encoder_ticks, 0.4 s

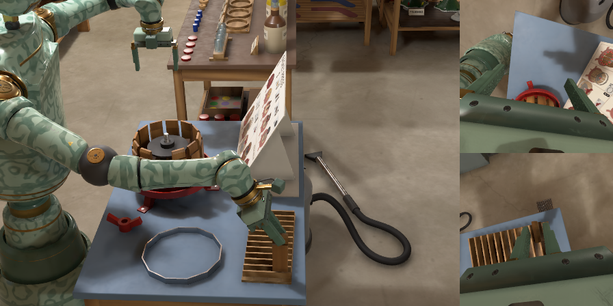R joints 76 36 -55 40 76 -69 28, 718 -453 927, 52 -8 -85, -16 -99 0, 24. L joints 98 57 -78 122 -127 125 105, 407 243 1056, 0 0 -100, 99 -11 0, 110. Torso joints 322. Base. Camera 602 -1648 1915, 1 85 -53, 100 -4 -4
2911,2453,1426,2502,2912,1266,2371,24,3164,2695,1159,3431,599,3473,3242,110,322,0,0,2048

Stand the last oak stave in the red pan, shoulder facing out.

2908,2449,1426,2495,2910,1273,2366,1,3164,2695,1159,3431,599,3472,3242,110,322,0,0,2048
